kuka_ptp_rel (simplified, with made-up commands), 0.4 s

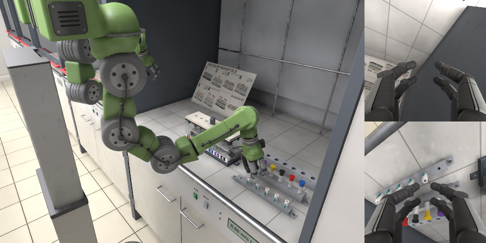R joints 18 -9 44 78 137 121 54, 516 -340 75, 24 -10 -97, 39 92 0, 21, tips 19 -18 146, 18 18 147, -18 18 147, -18 -18 146. L joints 30 -5 67 74 123 144 33, 510 444 270, 37 21 -91, -50 87 0, 36, tips 19 26 147, 18 -26 147, -18 -26 147, -18 26 147. Torso joints 833. Base. Camera -160 -802 695, 52 72 -46, 81 -59 -1

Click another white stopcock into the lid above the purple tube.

R: PTP_REL {A1 -0.03, A2 0.11, A3 -0.97, A4 -0.05, A5 0.59, A6 -1.26, A7 1.23}
R: GRIP(21.2)
L: GRIP(36.5)
